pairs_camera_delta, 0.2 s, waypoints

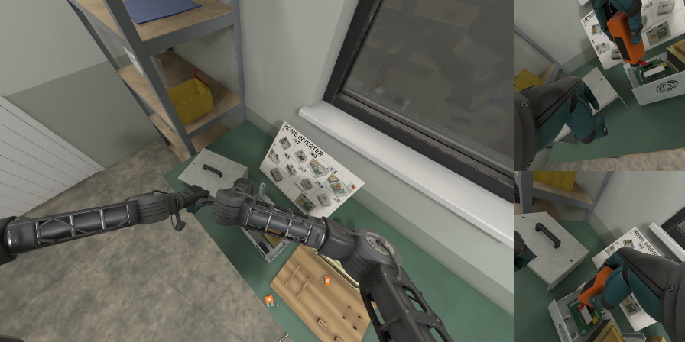R -56 98 642, 1 51 86, 27 -83 49, 36, tips 14 20 124, 21 71 125, 3 71 125, -13 68 122. L -220 134 683, -1 52 86, -52 73 -44, 6, tips 18 -32 106, 18 -62 108, 7 -43 74, -10 -40 66. Base. Head 11 59. Camera 827, 0 -52 -86

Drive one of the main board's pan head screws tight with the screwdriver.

R: position x=-1 y=+2 z=+4 grip=-15 thumb thumb_x=+4 thumb_y=+42 thumb_z=-17 index index_x=-1 index_y=-23 index_z=-8 middle middle_x=+1 middle_y=-13 middle_z=-5 ring ring_x=+1 ring_y=-6 ring_z=-2 | L: position x=+0 y=+0 z=+0 grip=+1 thumb thumb_x=+0 thumb_y=+0 thumb_z=+0 index index_x=+0 index_y=+0 index_z=+0 middle middle_x=+0 middle_y=+0 middle_z=+0 ring ring_x=+0 ring_y=+0 ring_z=+0 | base forward=+0 left=+0 turn_left=+0.0 | head pan=+0.1 tilt=+0.0
